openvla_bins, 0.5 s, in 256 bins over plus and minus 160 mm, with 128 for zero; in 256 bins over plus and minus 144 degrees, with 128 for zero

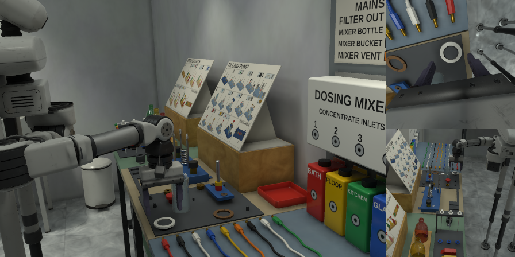R -80 216 1006, 5 97 22, -95 12 -28, 77. Base. Camera 485, -5 -97 -23

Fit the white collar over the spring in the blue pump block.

128 131 129 128 128 128 178 128 128 128
